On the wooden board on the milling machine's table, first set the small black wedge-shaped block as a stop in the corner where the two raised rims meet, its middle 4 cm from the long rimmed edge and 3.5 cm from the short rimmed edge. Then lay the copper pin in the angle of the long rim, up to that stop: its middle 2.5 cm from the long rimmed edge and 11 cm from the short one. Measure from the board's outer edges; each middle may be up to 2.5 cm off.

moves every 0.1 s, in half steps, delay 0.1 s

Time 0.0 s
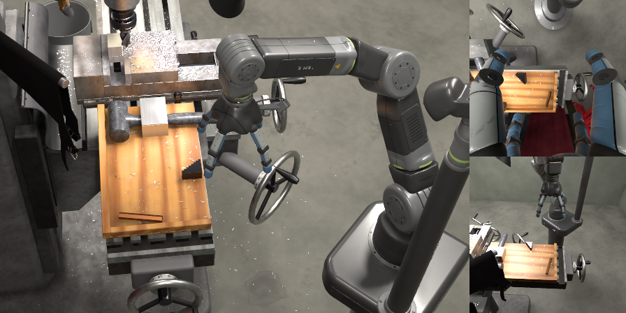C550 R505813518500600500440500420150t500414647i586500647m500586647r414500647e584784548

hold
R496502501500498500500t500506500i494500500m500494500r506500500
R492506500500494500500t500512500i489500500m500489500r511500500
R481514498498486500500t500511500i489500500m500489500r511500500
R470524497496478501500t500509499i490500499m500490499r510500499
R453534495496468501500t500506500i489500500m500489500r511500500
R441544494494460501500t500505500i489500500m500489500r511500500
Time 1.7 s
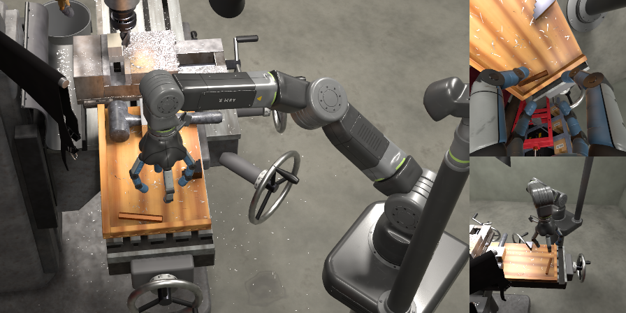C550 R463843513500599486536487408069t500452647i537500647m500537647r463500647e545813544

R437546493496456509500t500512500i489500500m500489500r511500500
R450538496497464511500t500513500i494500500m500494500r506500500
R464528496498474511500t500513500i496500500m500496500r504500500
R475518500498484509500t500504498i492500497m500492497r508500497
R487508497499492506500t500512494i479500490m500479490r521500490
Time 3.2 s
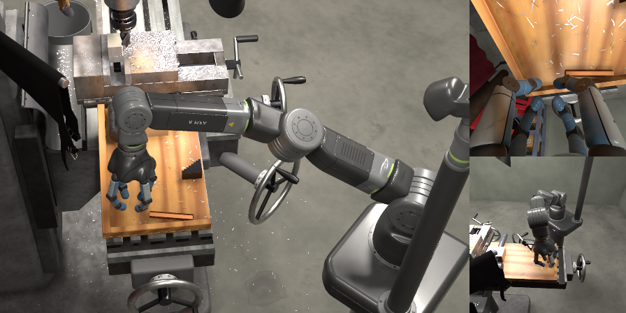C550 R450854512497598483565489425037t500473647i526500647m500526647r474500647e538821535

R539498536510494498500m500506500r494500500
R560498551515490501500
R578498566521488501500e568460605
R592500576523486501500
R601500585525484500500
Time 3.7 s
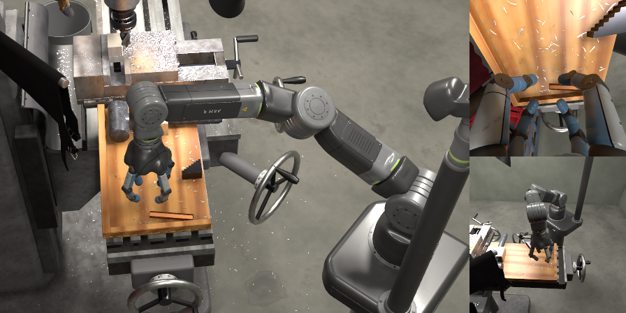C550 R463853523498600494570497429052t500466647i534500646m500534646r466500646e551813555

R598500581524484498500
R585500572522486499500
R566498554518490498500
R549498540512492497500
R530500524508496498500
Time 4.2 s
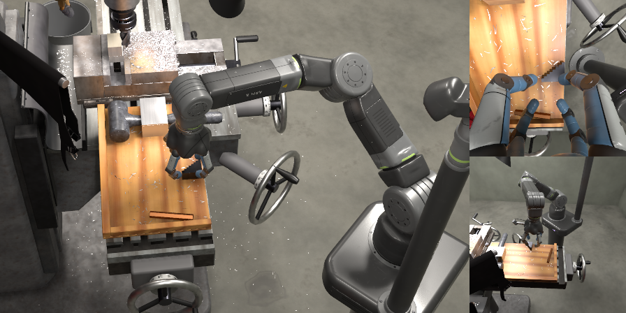C550 R482853540498599511578509438052t500466647i535500646m500534647r466500647e569805567

R516500515504498499500
hold
hold
hold
R500502500
R498506500
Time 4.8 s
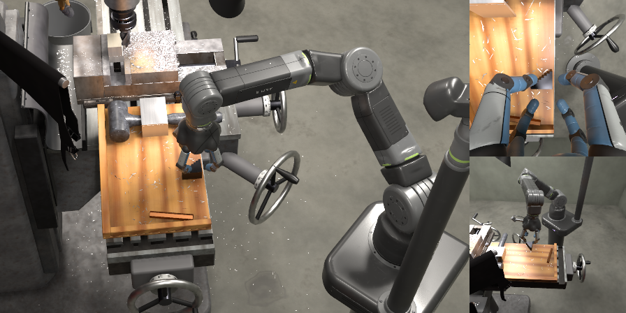C550 R485853543498599514579510439052t500466647i535500646m500534647r466500647e571804568

R499512502500498500500
R499524502
R501536504e497516515
R500544502
R500544502t500503500i498500500m500497500r503500500
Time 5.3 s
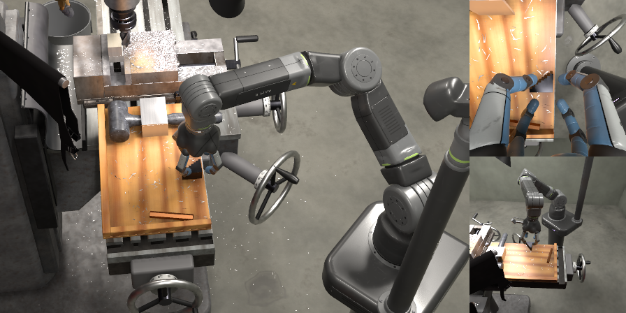C550 R485858544498599514579510440052t500466647i535500646m500534647r466500647e571806570

R500534500t500505500i496500500m500495500r505500500
R500522500t500505500
R500510500t500505500i496500500m500495500r505500500
R500504500t500505500i496500500m500495500r505500500
Rt500505500i496500500m500495500r499500500
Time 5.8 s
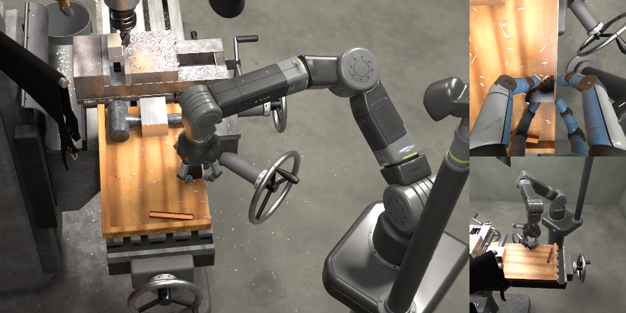C550 R485864544498599514579510440041t500472647i530500646m500529647r471500647e571808571

Rt500505500i496500500m500495500r499500500
Rt500500499i496500500m500495500
Ri496500500m500495500
Rt500499499i495500500m500500499
Rt500505499i497500499m500495498r505500499
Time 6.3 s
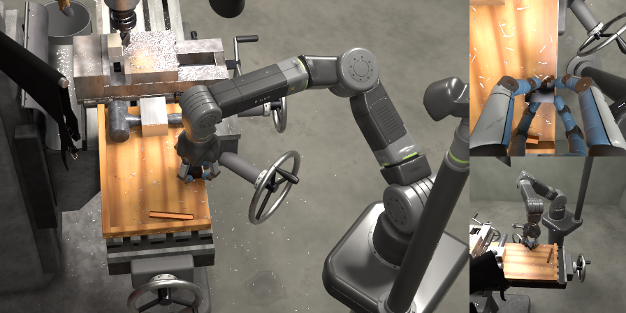C550 R485864544498599514579510440034t500473646i525500647m500523647r470500647e571808571

Rt500512496i489500495m500487494r514500495
Rt500517493i482499490m500479490r522500490
R500492500t500515493i484498492m499481491r518499492
R500482500t500512495i491496496m497491496r512496495
R500468500t500513494i494494498m496494497r510494496
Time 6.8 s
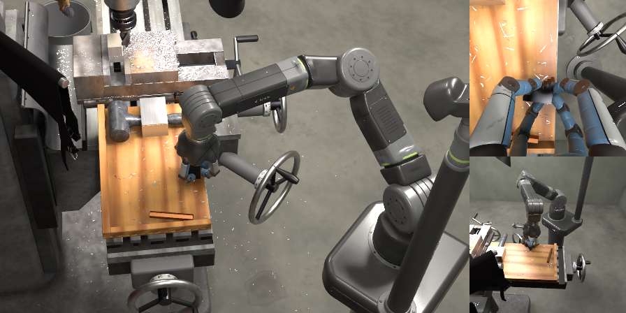C550 R485863544498599514579510440024t500475646i518503643m502516644r476503645e571807571

R500458500i495493498
R500458500m496495498r511494496
R500468500t500516492i492493496m496492496r513493494
Rt500517492i490492496m495490496r516493493
Rt500519490i488492494m495488494r518493491
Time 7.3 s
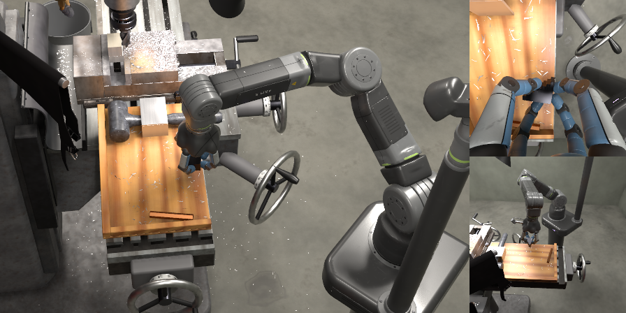C550 R485856544498599514579510440025t500475647i518503644m501516644r476502645e571805569

Rt500518491m495489494
Ri489491494r518493491
R500498500m495491495
R498498499500498500500i490490495r519493491
R495498495500492500500
R487500491500482500500i490489495m495492496r519492491
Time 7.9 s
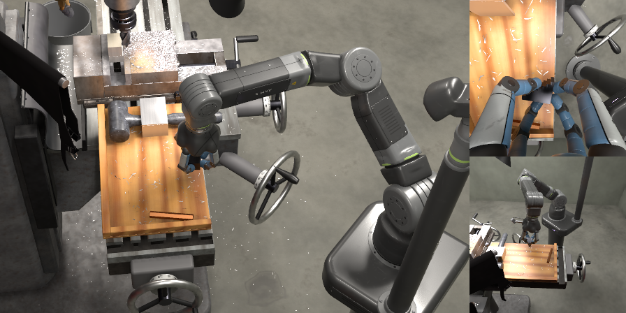C550 R485855544498599514580510440024t500475647i518502644m501515644r476502645e571805568

R475498481500464500500
R460498473500444500500m494493497r519492490
R445498460500422500500e454530487
R433500450500404500500i491488495m494494497e444538481
R422500443500388502500e436542472
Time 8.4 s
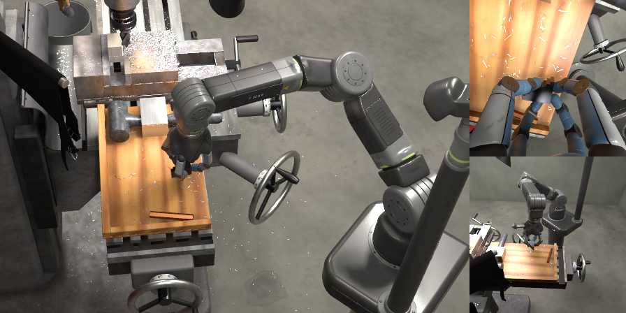C550 R476855537493599512597509478025t500474647i518502644m501515644r476501645e562810566

R418500440500380502500
R415500436500380502500t500520490m494495497r520491490
R415500436500386500500
R420504443500402502500
R431510451500420502500i491489496m494496498r520490490
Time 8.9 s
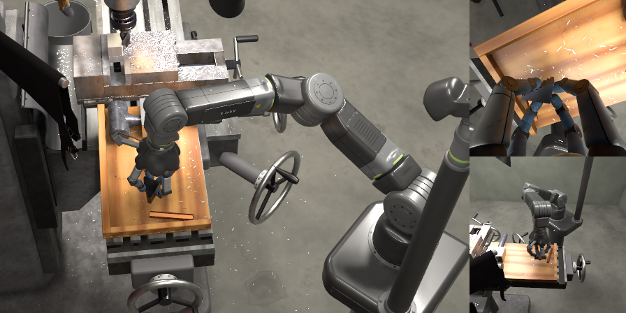C550 R457856523487599501576509565025t500474647i518502644m500515644r476501645e546819552

R446518462500444502500
R460524469500462502500
R475528481
R485530489500492502500
R492526492
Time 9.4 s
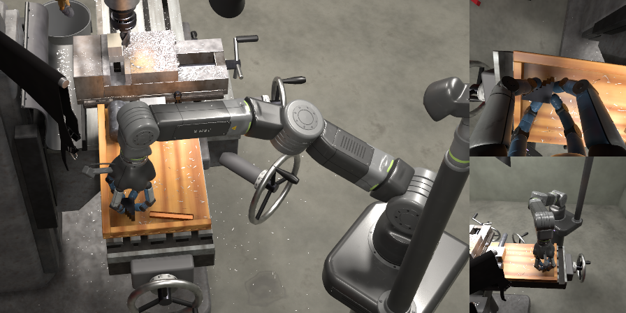C550 R446861515486599496548510587025t500474647i518502644m500515644r476501645e539825542

R494518493
R495508495
R497504497t500517492i493494497m497497499r517495492
Rt500506498i497497499m498499500r507497498
Rt500499500i501500500m500500499r499500500
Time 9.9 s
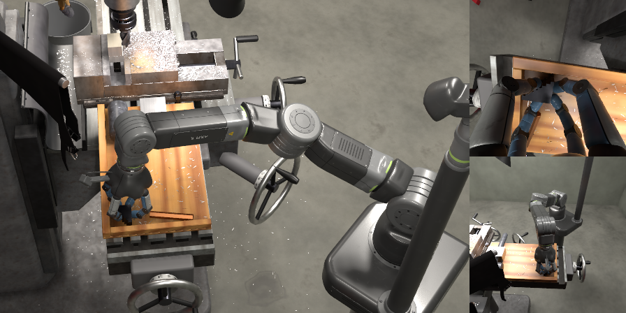C550 R445864514486599496547510588026t500474647i518502644m500516645r476502645e538826542

Rt500498500m499501500
Rt500498500i502499500m499502500r498499500
Rt500498500i502499500m499503500r498499500
Rt500496499i507499500m500507500r495499500
Ri510498501m500511501r493499500
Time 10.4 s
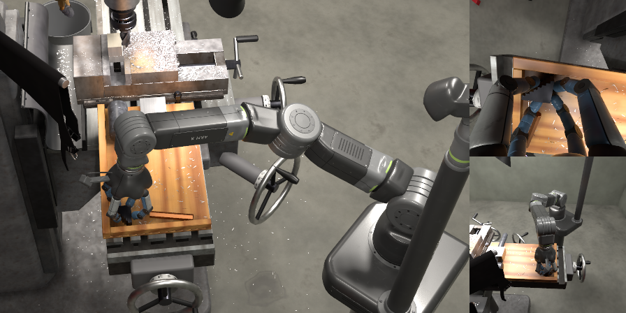C550 R445864514486599496547510588033t500470647i522502645m500519644r473501645e538826542

Rt500499500m500510502r495499501
Ri506499502m500508502r498499501
Rr501500501
hold
Rr501500500
Rm500501500
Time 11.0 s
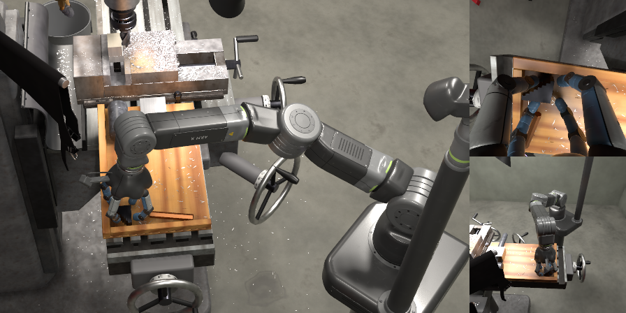C550 R445864514486599496547510588046t500469647i531501647m500531646r469500646e538826542

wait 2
R500492500
R500480500
R500462500
R502452500500502498500t500504500i497499500m500498500r502500500
R514456499497504497500t500506500i495499500m500495500r505500500
R529468501494510493500
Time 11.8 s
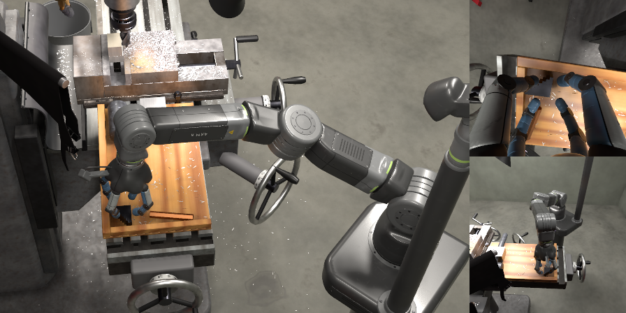C550 R445857514487599496548510587043t500471647i530500647m500530646r470500646e538823538

R552482502491518488500t500501500i499500500m500498500r502500500
R568492500487528480500t500505498i493500498m500494498r506500498
R574500501486532477500t500501500i498500500m500498500r502500500
R566500501486530477500
R548500501489522482500
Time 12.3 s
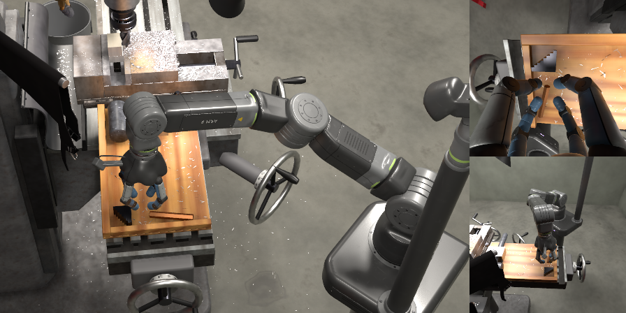C550 R459854514498599489564510576032t500476646i524500646m500524646r476500646e543821549

R529500501493514487500t500499500
R515502501
hold
hold
hold
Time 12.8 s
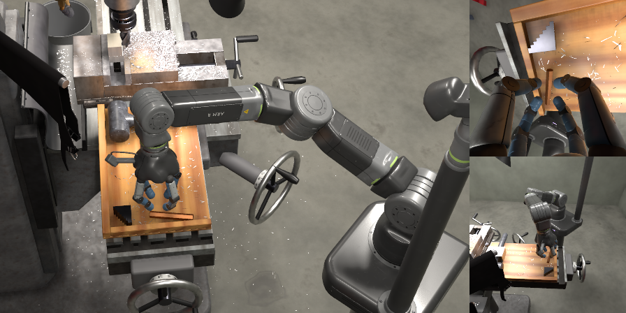C550 R464854514504599485571508570034t500475647i525500647m500525646r475500646e544821551

R500504500
R500508500500502500500e497510505
R500516500
R500524500
R500532500
R500538500
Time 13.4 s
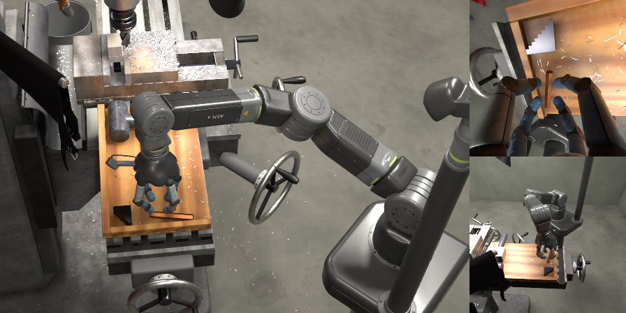C550 R464858513504599485572508569034t500475647i525500647m500525646r475500646e544824553

R500536500
R500532500t500503500i497500500m500498500r502500500
R500522500t500505500i495500500m500495500r504500500
R500514500t500505500r504500500
R500506500t500505500i495500500m500495500r505500500
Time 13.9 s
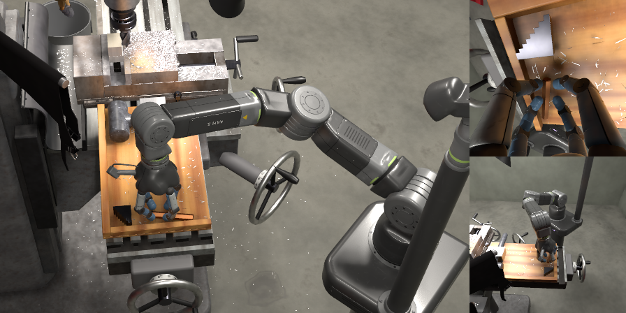C550 R464865513504599485572508569027t500479647i521500647m500521647r478500646e544826556

Rt500505500i495500500m500495500r500499500
Rt500505500i495500500m500495500r499500500
Rt500499500i500500499m500495500
Ri500500499m500495500
Rt500499499m500495500
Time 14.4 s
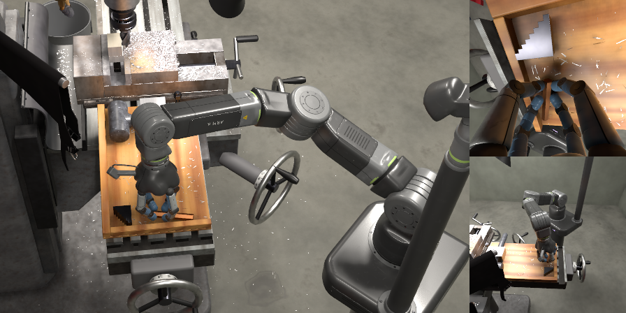C550 R464865514504599485572508569019t500480647i519500646m500515647r478500647e544826556

Rt500506498i494500498m500495498r505500498
Rt500508497i491500497m500493496r509500497
Rr508500497
Ri495499498
R499498504t500506497i495497497m498493496r506502497
R498496511t500507497i494497497m497492496r507502497
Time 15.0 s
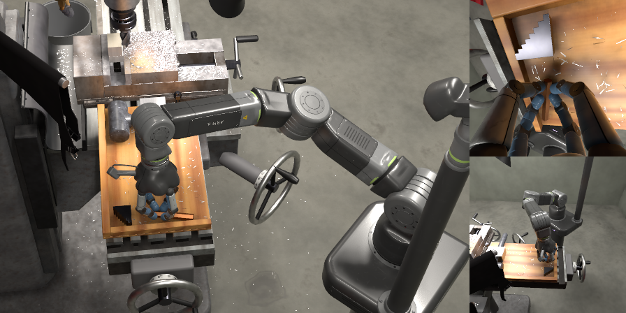C550 R464865513503599485572508569013t500484646i514502645m501513646r482499646e544826556

R498488519i493496496m497491495r508502496
R498484525t500508496i491496495m497489494r509503495
R497484523t500508496i490496495m496488493r510503495
R496488519t500509495i489495494m496487492r511503494
Rt500510495i487495493m496485491r512504493
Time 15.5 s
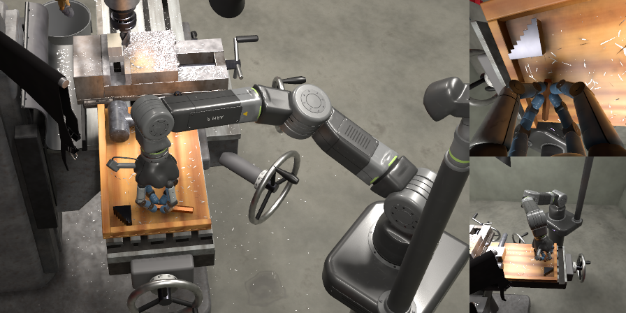C550 R464863518503599485572508569012t500485646i514502645m502513646r482498645e545825556

Ri486495493m496484491r513504493
R500498500t500511495i485494492m496483490r514505493
Rt500511494i484494491m495482489r515505492
Rt500512494i483494490m495481488r516506492
R500500500500502498500t500513493i482493488m495480487r516506491
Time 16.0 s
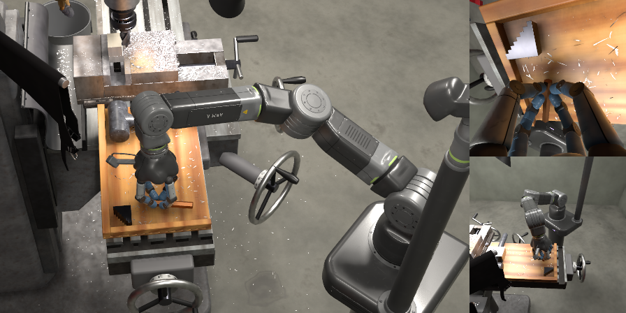C550 R464862519503599485572508569011t500486645i514502645m502512645r483498645e545825556

R499500504500508500500i481493488m494479486r517506490
R498500511500518500500t500514493i479493487m494477485r518507489
R497498521500538502500t500514492i478493486m494476484r519507488
R493498532499558502500t500515491i477492484m494475483r520507487
R486498545497582505500i476492484m494474482r521507487
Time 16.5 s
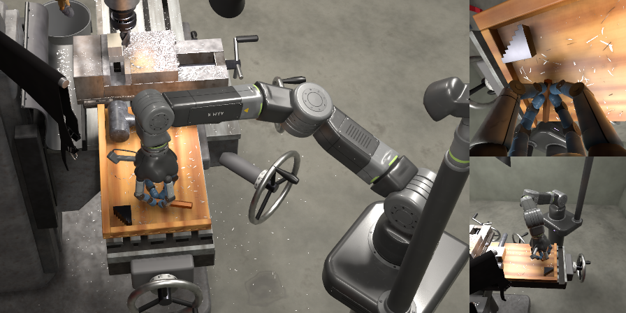C550 R463862521501599485582508557010t500486645i513503645m502512645r484498645e547824559

R476500553497600505500t500516491i475491483m493473481r522508486
R465500558495610503500e517492519
R454500556495612503500
R444500549495600503500
R437498536497580503500t501515491i475490482r521510486
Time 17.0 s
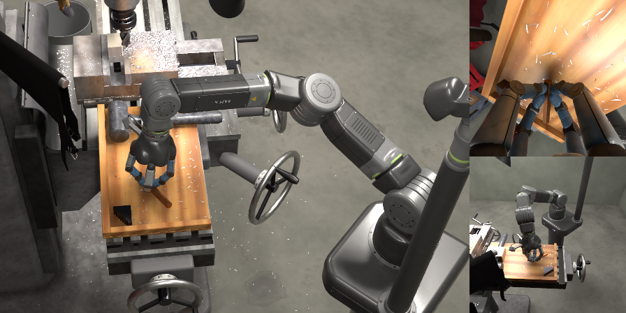C550 R455862534485598488597512478009t500487644i513503645m502512645r485498644e550822562

R440500523498556500500
R445502511498538500500
R457506502500520500500t501515492i475489482m492473481r521511486
R470508495
R484512492
